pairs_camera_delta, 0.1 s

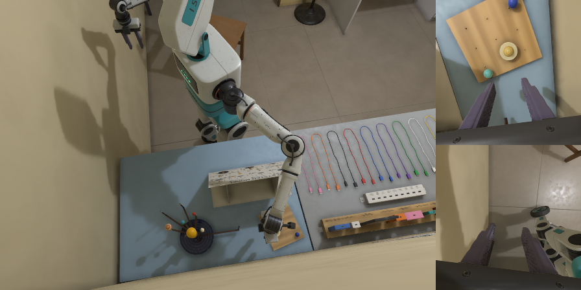R -460 -558 1472, 5 41 91, 100 -7 -3, 52. L 223 402 1232, 5 40 91, 13 91 -41, 51. Base. Camera 1395, -5 -41 -91

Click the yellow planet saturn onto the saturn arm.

R: position x=+0 y=+0 z=+0 | L: position x=+47 y=+8 z=+17 rotation rx=-0.2 ry=+0.1 rz=-0.1 | base forward=+0 left=+0 turn_left=+0.0
